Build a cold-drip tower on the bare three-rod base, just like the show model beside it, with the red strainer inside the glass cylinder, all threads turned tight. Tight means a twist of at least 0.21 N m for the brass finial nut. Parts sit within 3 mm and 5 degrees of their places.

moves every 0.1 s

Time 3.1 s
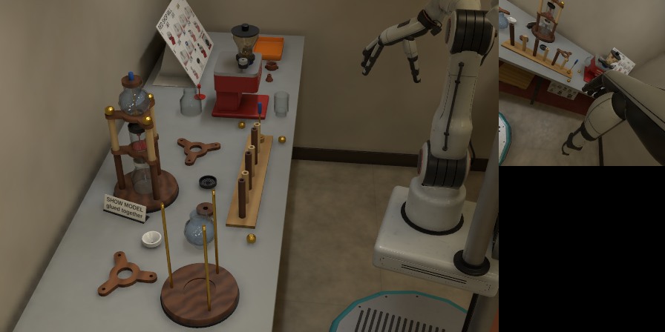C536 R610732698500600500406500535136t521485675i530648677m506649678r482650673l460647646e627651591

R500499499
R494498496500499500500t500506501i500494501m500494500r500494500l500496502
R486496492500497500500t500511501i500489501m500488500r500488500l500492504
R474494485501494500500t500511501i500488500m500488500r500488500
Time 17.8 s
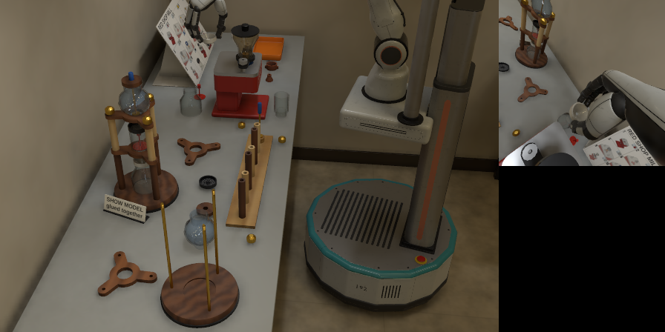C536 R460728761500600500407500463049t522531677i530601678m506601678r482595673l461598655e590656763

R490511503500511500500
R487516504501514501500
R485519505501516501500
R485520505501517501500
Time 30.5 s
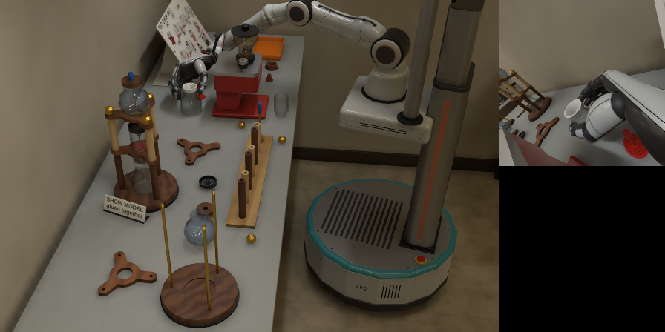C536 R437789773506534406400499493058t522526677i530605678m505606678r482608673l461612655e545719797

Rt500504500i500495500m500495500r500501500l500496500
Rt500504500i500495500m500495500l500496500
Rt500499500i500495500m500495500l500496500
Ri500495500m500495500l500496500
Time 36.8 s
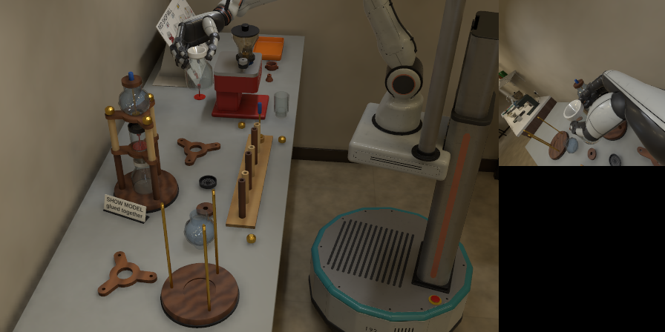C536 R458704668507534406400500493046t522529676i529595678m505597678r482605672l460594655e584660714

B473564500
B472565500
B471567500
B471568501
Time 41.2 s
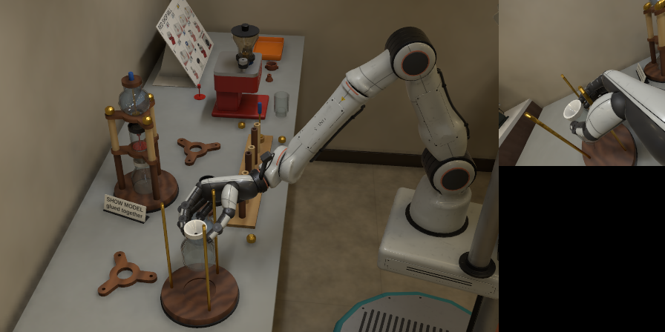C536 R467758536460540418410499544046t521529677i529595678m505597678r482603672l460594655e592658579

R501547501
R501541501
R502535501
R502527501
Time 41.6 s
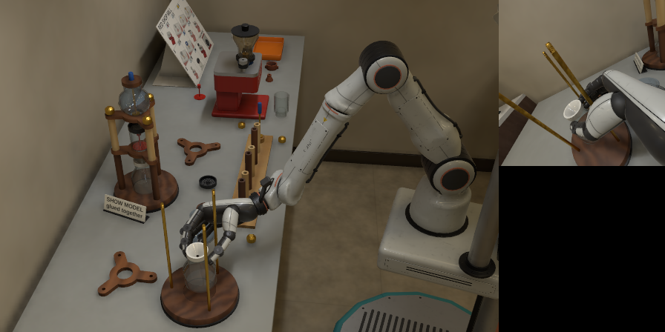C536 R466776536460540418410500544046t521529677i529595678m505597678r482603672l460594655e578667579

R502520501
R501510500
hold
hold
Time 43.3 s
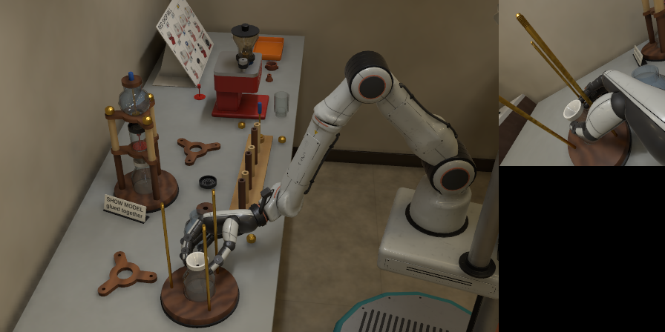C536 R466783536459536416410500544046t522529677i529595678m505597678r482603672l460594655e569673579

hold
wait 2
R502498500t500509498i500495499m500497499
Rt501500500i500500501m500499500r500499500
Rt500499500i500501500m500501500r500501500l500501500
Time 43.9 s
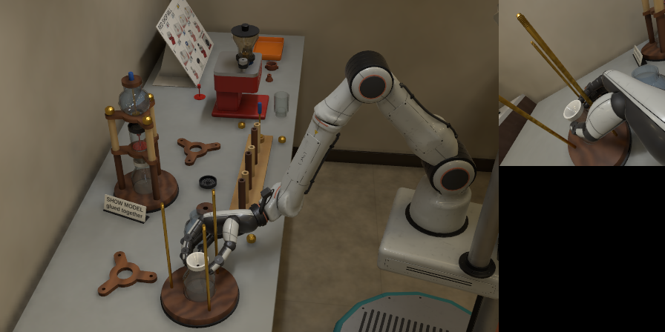C536 R466783536459536416410500544048t521527677i529596679m505597678r482603672l460594655e570673579

Rt500499500i500502500m500502500r500502500l500502500
Rt500499500i500502499m500503500r500503500l500503500
Rt501498500i500503500m500503500r500503500l500504500
R501498501t501493500i500511500m500510500r500508500l500512500
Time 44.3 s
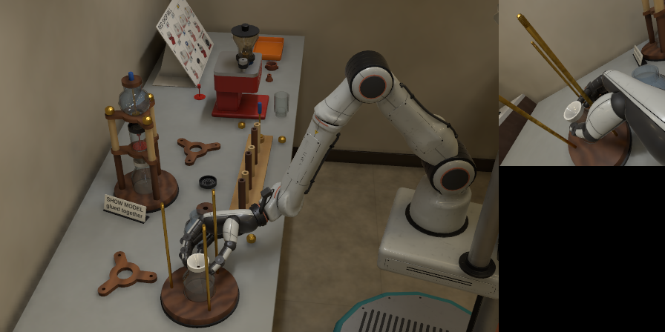C536 R466783535459536416410500544054t521525677i529599678m505601678r482607672l460598655e570673579

Rt501490500i500514500m500512500r500510500l501517500
Rt500494500r500507500l501515499
Rt499500500r500501500
R502498501t499503500
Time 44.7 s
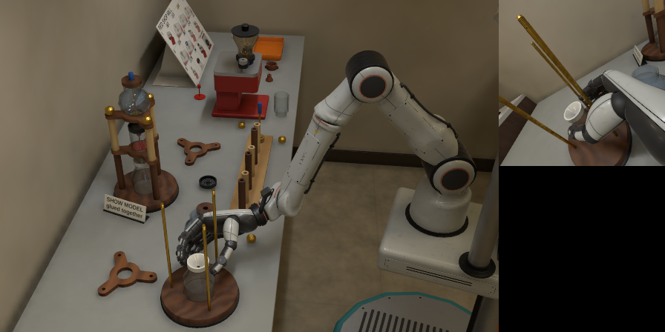C536 R466783536459536416410500544072t521518677i529612678m505612678r482614672l461616655e570673579

R505492506i501500500
R508485513t500502500
R511476522
R515469528
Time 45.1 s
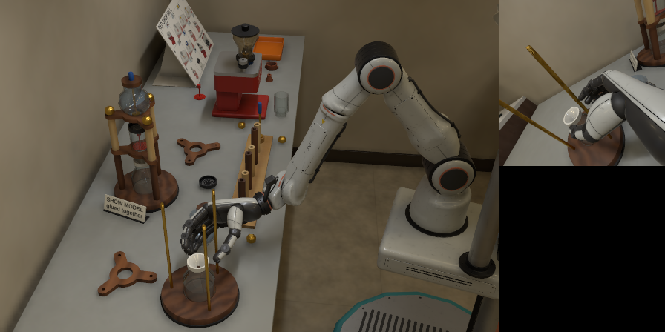C536 R469777541459536416410500544070t521521677i530612678m505612678r482614672l461616655e575668581

R517464531
R517463532
R516465531
R515468529
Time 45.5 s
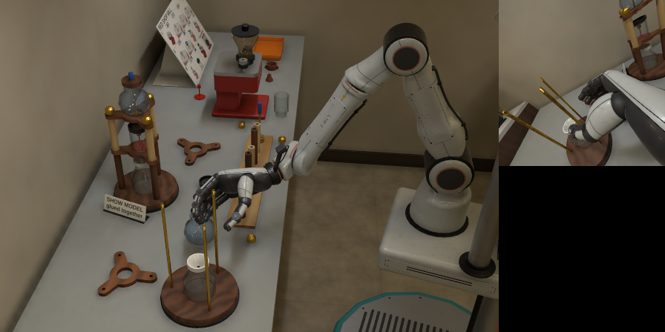C536 R476760556458536417411500545070t521521677i530612678m505612678r482614672l461616655e591659587

R512475523
R509482516
R505490508
hold
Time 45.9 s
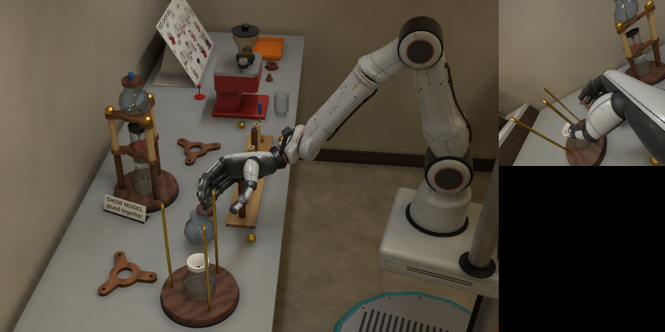C536 R479754562459536416410500544070t521521677i530612678m505612678r482614672l461616655e599656588

hold
hold
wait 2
Rt500499500i500502501
Rt500491501i500511502m501506501r500491498l500498501
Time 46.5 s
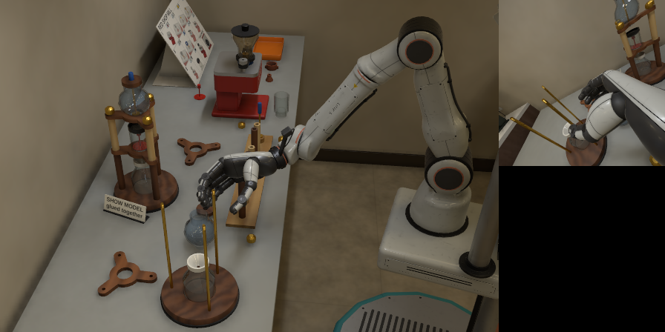C536 R479754562459536416410500544072t521520677i530614679m505612678r482613672l461616655e599656588

Rt500479501i502521502m502518501r501464483l503477497
Rt501475501i503530499m502529501r503448455l508446475
Rt501475498i503520498m502529499r503458435l508444444
Rt500484497i502512497m502518498r502485448l505471439
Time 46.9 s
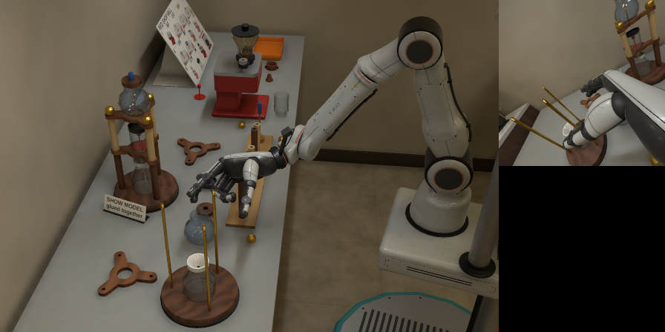C536 R479754562459536416410500544134t522489677i533643679m508645679r485556611l470554611e599656588

Rr501498472l501494464
Rl499503488
Rr500500497l500502495
Rr500500498l501501496
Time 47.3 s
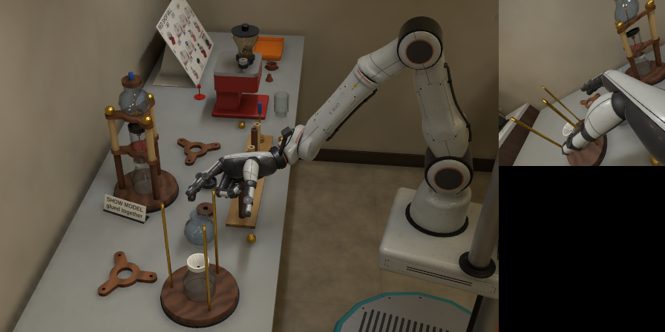C536 R479754562459536416410500544136t521484675i534647677m509649678r486557595l469556586e599656588

Rl501500498
Rr500500499
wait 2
R503498510502499500500t500505501i500494500m500494500
R505498522504499498500t500511501i500488500m500488500
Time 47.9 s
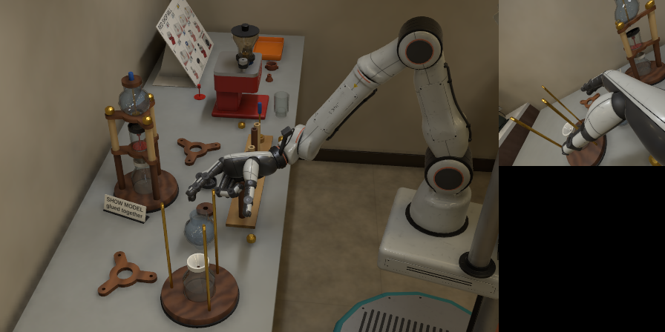C536 R479754563459537416410500544136t521486676i534645678m509647678r486557594l470556585e599656588

R508497535507498497500t500513501i500488500m500487500
R510498544509497496500t500513500i500489500m500487500
R511499550510497495500t500512500i500487500m500488500
R511500552511497495500t500513500i500488500m500488500
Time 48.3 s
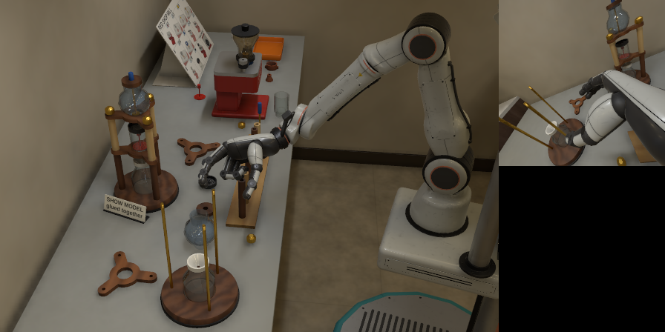C536 R483754581465549420409500541104t522503676i534627678m509630678r486557594l470556585e604655592

R510500551513496495500t500513500i500488500m500488500
R510499551514496494500t500512500i500488500m500488500
R510499551514495494500t500510500i500488500m500488500
R509500551515495494500t500510500i500488500m500488500
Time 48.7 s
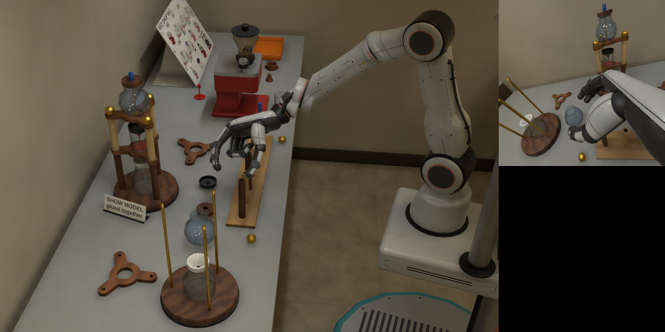C536 R487755604474566430406500535073t522519677i534611678m509614678r486557594l470556585e605655596

R508501550517494494500t500509500i500488500m500488500
R508501550517494495500t500509500i500488500m500488500
R509502550517494495500t500509500i500495500m500489500
R509503549517494495500t500510500i500495500m500495500
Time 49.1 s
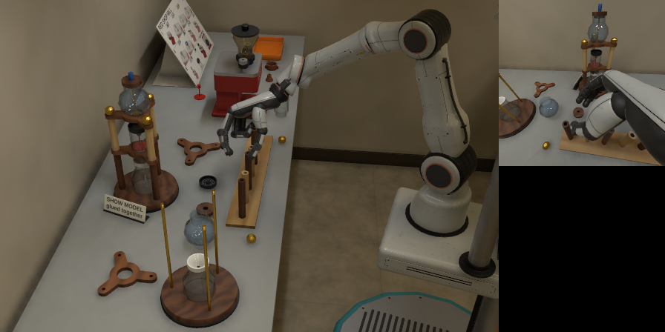C536 R491757626484583446404500527046t522530677i534597678m509598678r486557594l470556585e604656601

R509503549516494496500t499500500i500499500m500501500
R509504549515494497500t500503499i499495499m500497499r500500499l500500499
R509505549515495497500t500501500i500498500m500498500r500501500
R510506549514496497500t500504500i500499500m500497500r500501500
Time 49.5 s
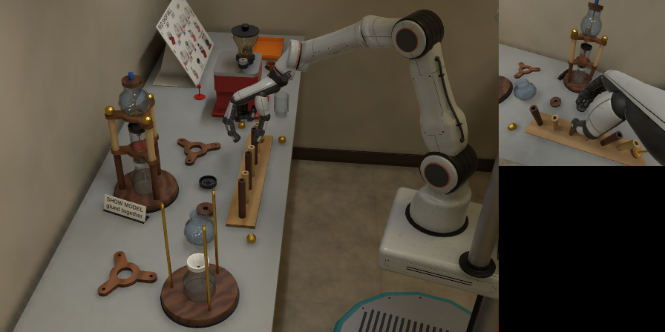C536 R495760649493593465402499519038t521535676i533593678m509595677r486557593l470556584e601659607

R510507549512496498500t500504501r500500501l501500500
R510507548512496498500t500505499i500497499m500497499r500500499
R510508547511496499500t500501500i500501500m500500501r500499500
R510508542510497499500m500501501
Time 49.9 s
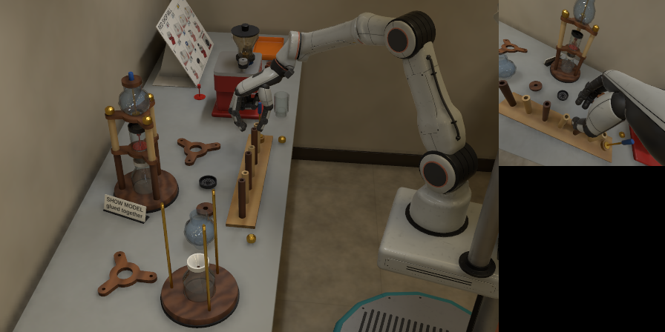C536 R499764671497598481401499513032t522540676i534592677m509593677r486557593l470556584e599663615

R508508531508498499500t500499501i500502501
R505506518506499500500
R502504506
R501501501502500500500
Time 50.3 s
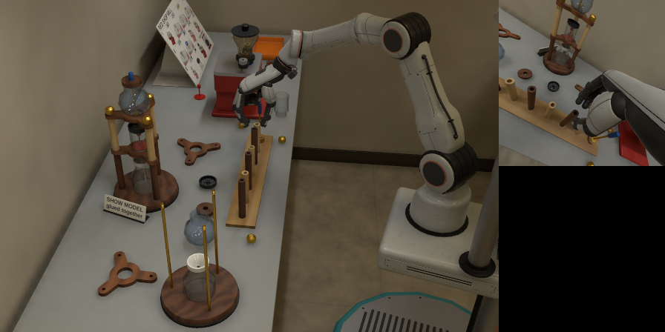C536 R501767681498599488401499510035t521539677i534594678m509594678r486557594l470556584e598665618

hold
R500498499
R500500499
R500508497
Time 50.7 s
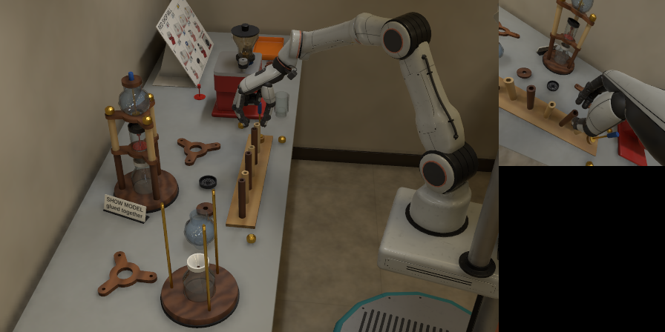C536 R501767681498599489401499511034t521539677i534594678m509594678r486557594l470556584e598665618

R501516496500500499500
R501518496
R501516498
R501510499
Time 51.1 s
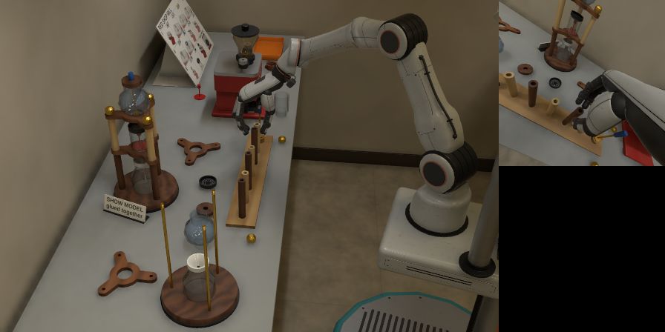C536 R501775680499599489401500510034t521539677i534594678m509594678r486557594l470556584e596666620

hold
hold
Rt500505500i500496500m500497500
Rt500507500i500494500m500494500
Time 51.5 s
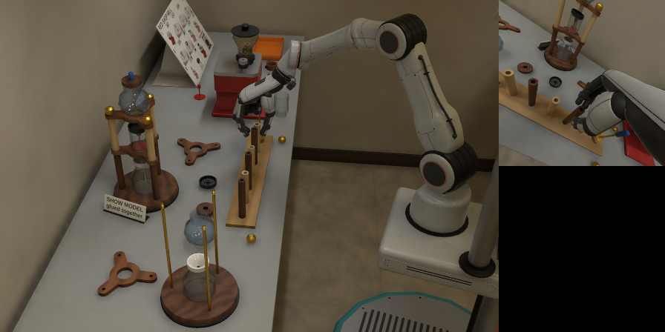C536 R501776680499599489401500511032t522540677i534593678m509593678r486557594l470556584e596666620

Rt500507500i500494500
Rt500506500i500494500m500494500
Rt500506500i500494500m500494500
Rt500506500i500494500m500494500
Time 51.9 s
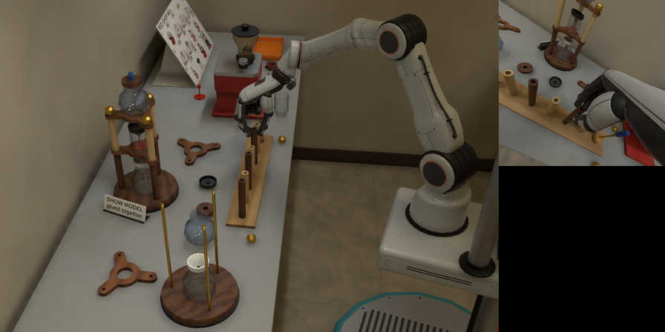C536 R501776680499599489401500511015t522548677i534585679m509585679r486557594l470556584e596666620

Rt500501499i500499499m500494499
Rt500506498i499497499m500498499r500501499
Rt501512496i499495498m500497498r500501497l500500497
Rt501514496i499494498m500497497r500500496
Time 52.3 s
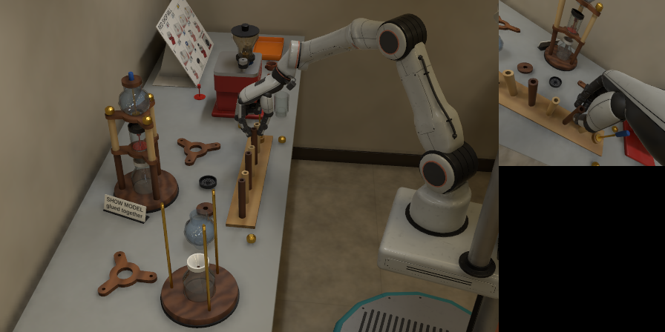C536 R501776680499599489401500510013t521549677i534584678m509584678r486557592l470556583e596666620

Rm500495497r500500496l501501496
Rr500500496l501501496
Ri499494498r500500496
Rr500501496l500501497
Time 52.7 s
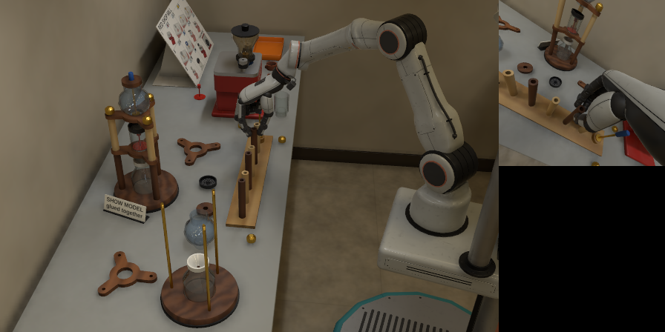C536 R501776680499599489401500511013t521550677i534584678m509584678r486557587l470557578e596666620

Rr500501496l500501497
Ri499493498m499494498r499501496l500501497
Rt502513496r499501496l500501497
Rl500501497
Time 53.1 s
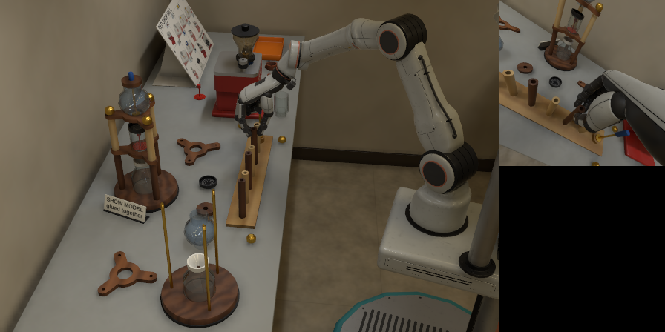C536 R501776680499599489401500511012t521550676i535584678m509583677r486558582l469559574e596666620

Rt502513496i498493498r500502498l500501498
R500499499i498492498
R500499498t502513496r500502499
hold
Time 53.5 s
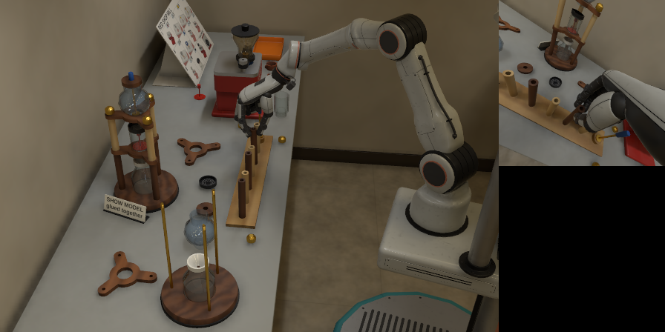C536 R501776680499599489401500511012t521551676i534584679m509583678r486560580l469559572e596666620

hold
Rt502514496i498491497r499501499
Rm500494498
R501494499t503515496
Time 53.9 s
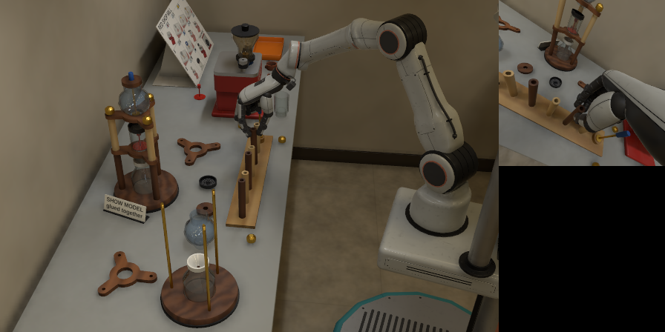C536 R501775680499599489401500510011t521551676i534584678m509583678r485561579l469559572e596666620

R501485499
R499477498501500500500
R496474495501499500500
R488472488501498500500
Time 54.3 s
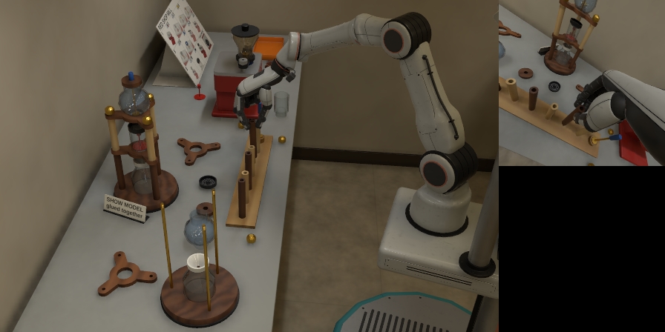C536 R499766679498600490400499510011t521551677i534584678m509583678r485561579l469559572e597664617

R480468480502497499500
R475466473503497499500
R473464469503497500500
R474465467502497500500
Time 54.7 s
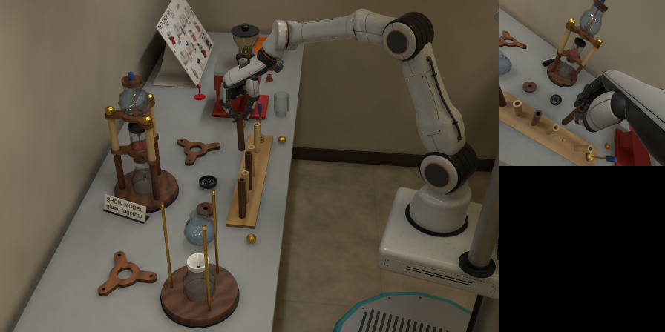C536 R488752667500600494400500505011t521551677i534584678m509583678r485561579l469559572e597661610

R474466466502497500500
R475467464
R477468463500498501500
R478469461
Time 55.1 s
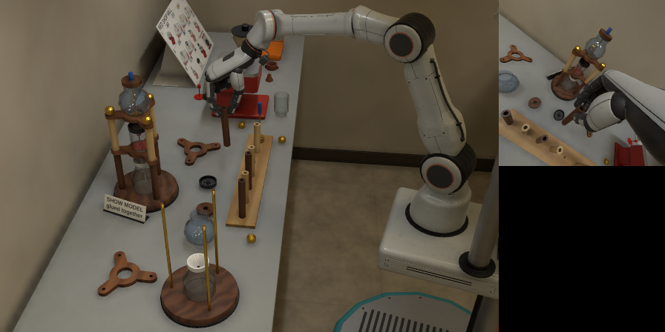C536 R479739653500600496400500503011t521551677i534584678m509583678r485561579l469559572e597659603

R480470459499498500500
R481471458
R482473457499499501500
R483474456499499501500
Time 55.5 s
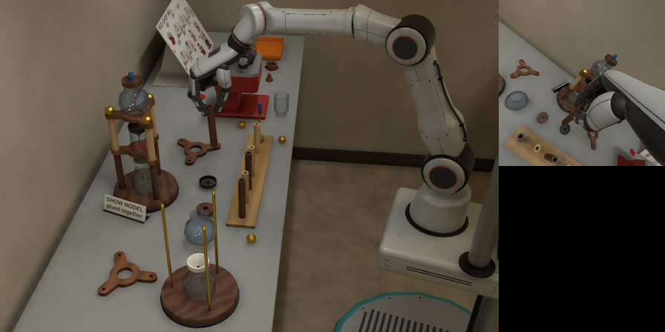C536 R469726633500600495400500501011t521551677i534584678m509583678r485561579l469559572e596658598

R484475454
R486476454498499500500t504514495i497490496
R486477454498498501500
R487479453
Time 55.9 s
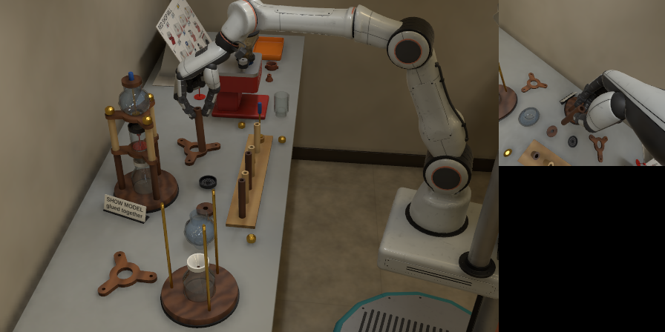C536 R463716612500600494400500499011t521551676i534584678m509582678r485561579l469559572e595658592

R488480452499499500500
R489481451498499500500
R489482450498499500500
R490483450498499500500
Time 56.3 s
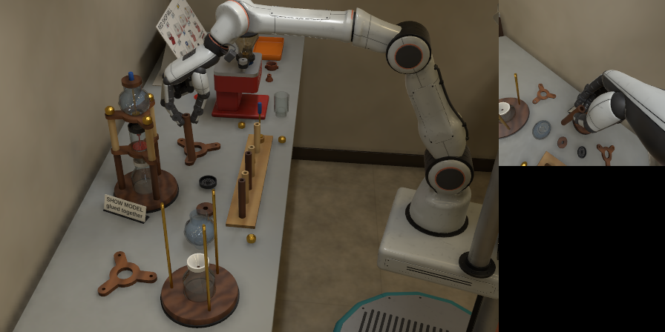C536 R458709591500600492400500498011t521551676i534584678m509582678r485561579l469559572e592658587

R490483450498499501500
R490484450498499501500
R491485450
R492486450499498500500
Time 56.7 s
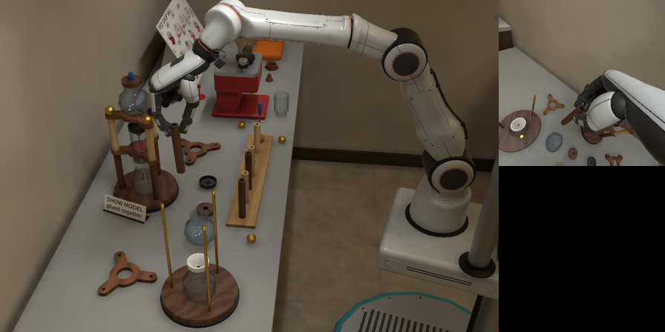C536 R454702568500600491400500497011t521551676i534584678m509582678r485561579l469559572e588660582

R492487449
R492488449498498500500
R492489449
R493490452499498501500
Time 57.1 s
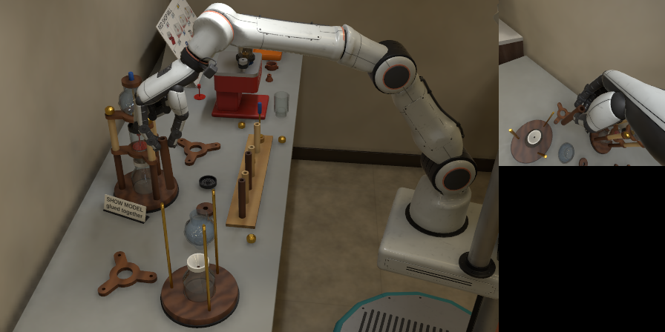C536 R450698546501599489400500494011t521551676i534584678m509582678r485561579l469559572e581665575

R494492456499498501500
R496496468
R498502482
R500503493
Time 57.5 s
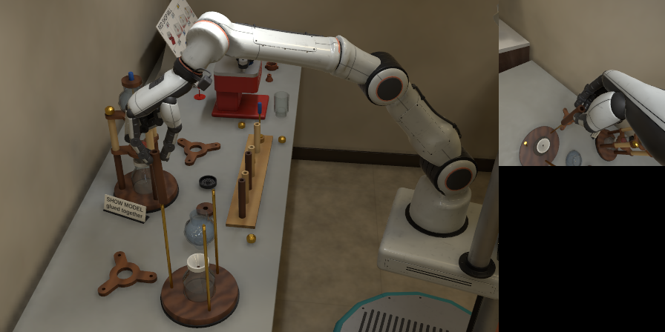C536 R448697534501599489400500493011t521551676i534584678m509582678r485561579l469559572e575669570

hold
R502499501
hold
hold
hold
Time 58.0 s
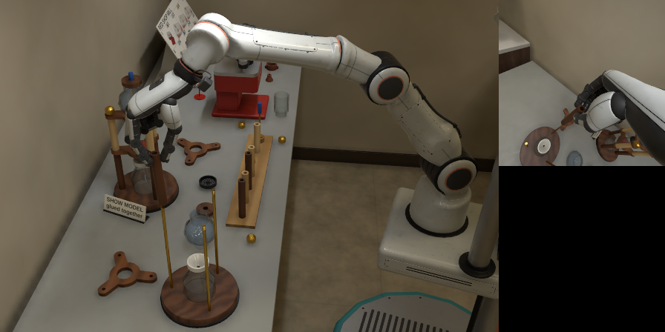C536 R448698533501599488400500493011t521551676i534584678m509582678r485561579l469559572e576669570

hold
R502499502
hold
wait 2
R503499501501500501500
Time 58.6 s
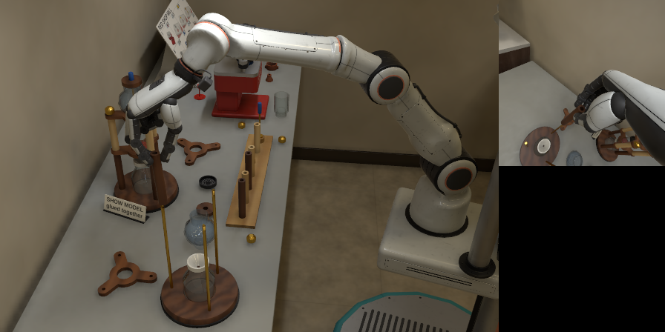C536 R448698534501599488400500493011t521551676i534584678m509582678r485561579l469559572e576669570

R503501503502500502500
R504501504502500504500
R504503503502500504500
R504504501
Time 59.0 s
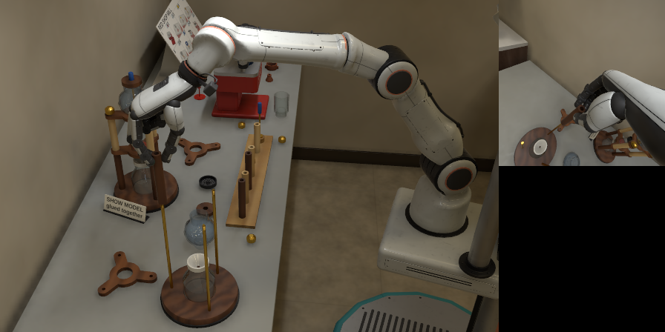C536 R449699535496600491400496493011t521551676i534584678m509582678r485561579l469559572e581665570

R502505501
R501504501
R502503501
R502502501
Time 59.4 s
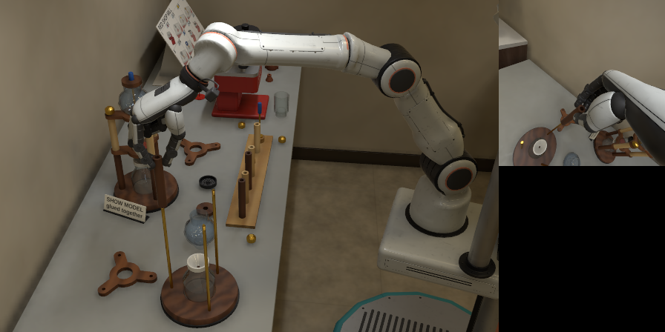C536 R449701535496600492400495493011t521551676i534584678m509582678r485561579l469559572e582664570

hold
hold
hold
R501508501
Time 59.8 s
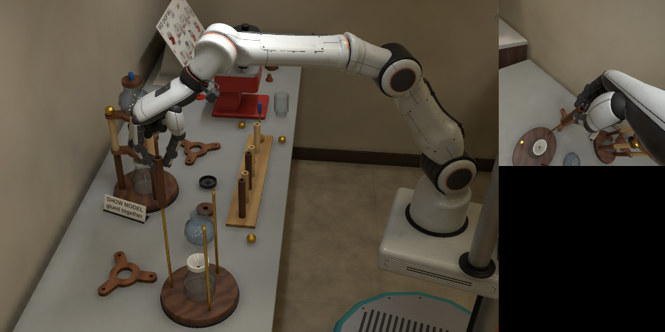C536 R449702535496600492400495493011t521551676i534584678m509582678r485561579l469559572e582664571

R501518501
R501530501
R501538501499500500500
R502544501497500500500
